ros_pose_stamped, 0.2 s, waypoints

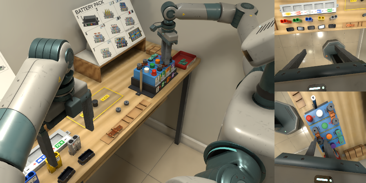R 540 -459 133, 0 0 -100, 80 -60 0, 31. L 452 286 292, 0 0 -100, 0 -100 0, 128. Base. Camera 81 565 803, 41 -67 -62, -85 -53 0
right_pose: {position: {x: 0.5405, y: -0.4594, z: 0.1328}, orientation: {x: -0.896, y: -0.444, z: 0.000, w: 0.001}}
right_gripper: {position: 0.0312}
left_pose: {position: {x: 0.4517, y: 0.2865, z: 0.2915}, orientation: {x: 1.000, y: 0.000, z: -0.001, w: 0.000}}
left_gripper: {position: 0.1280}
base: {forward: 0.0000, left: 0.0000, turn_left: 0.000}

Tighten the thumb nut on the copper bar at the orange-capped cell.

right_pose: {position: {x: 0.5405, y: -0.4588, z: 0.1340}, orientation: {x: -0.760, y: -0.650, z: 0.001, w: 0.002}}
left_pose: {position: {x: 0.4512, y: 0.2867, z: 0.2917}, orientation: {x: 1.000, y: 0.000, z: 0.000, w: 0.001}}
base: {forward: 0.0003, left: 0.0003, turn_left: 0.000}
